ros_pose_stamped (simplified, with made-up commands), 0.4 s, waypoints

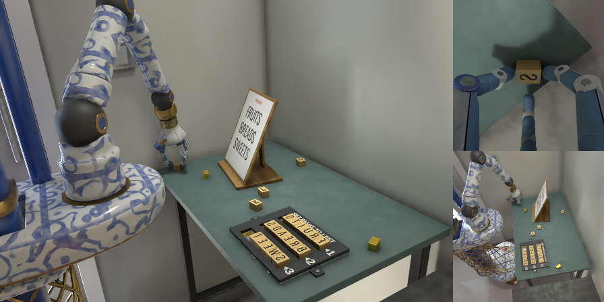R 375 311 26, 14 10 -98, -13 99 9, 44, tips 0 -30 147, 26 15 147, -26 15 147. Base. Camera 7 -851 523, 40 84 -36, 88 -46 -8
pose: {position: {x: 0.3746, y: 0.3111, z: 0.0258}, orientation: {x: -0.061, y: 0.994, z: 0.048, w: 0.075}}
gripper: {position: 0.0436}
thumb: {thumb_x: 0.0000, thumb_y: -0.0297, thumb_z: 0.1468}
index: {index_x: 0.0258, index_y: 0.0148, index_z: 0.1469}
middle: {middle_x: -0.0259, middle_y: 0.0151, middle_z: 0.1471}
base: {forward: 0.0000, left: 0.0000, turn_left: 0.000}

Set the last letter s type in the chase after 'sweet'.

pose: {position: {x: 0.3747, y: 0.3110, z: 0.0260}, orientation: {x: -0.061, y: 0.994, z: 0.048, w: 0.075}}
gripper: {position: 0.0306}
thumb: {thumb_x: 0.0000, thumb_y: -0.0237, thumb_z: 0.1468}
index: {index_x: 0.0208, index_y: 0.0118, index_z: 0.1469}
middle: {middle_x: -0.0189, middle_y: 0.0110, middle_z: 0.1472}
base: {forward: 0.0001, left: -0.0001, turn_left: 0.000}
